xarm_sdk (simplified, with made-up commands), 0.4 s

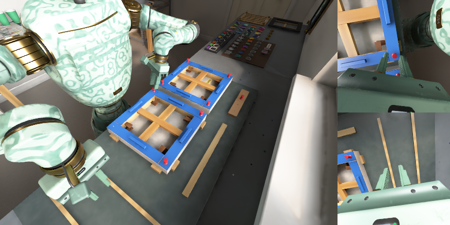R 526 -361 159, 21 -1 -98, 1 -100 2, 27. L 337 88 97, -10 -25 -96, -92 40 -1, 29. Base. Camera 720 -350 562, -36 54 -76, 82 57 1
right.set_servo_cartesian([525.6, -361.3, 159.2, 179.1, -12.3, 0.6])
right.set_gripper_position(207)
left.set_servo_cartesian([337.1, 88.0, 97.0, -179.6, -15.8, -113.6])
left.set_gripper_position(227)
base.move(0.0, 0.0, 0.0)

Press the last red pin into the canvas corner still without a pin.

right.set_servo_cartesian([525.7, -361.1, 159.0, 179.1, -12.3, 0.6])
left.set_servo_cartesian([413.5, 133.6, 111.5, -179.7, -15.7, -90.8])
base.move(-0.1, 0.0, 0.0)
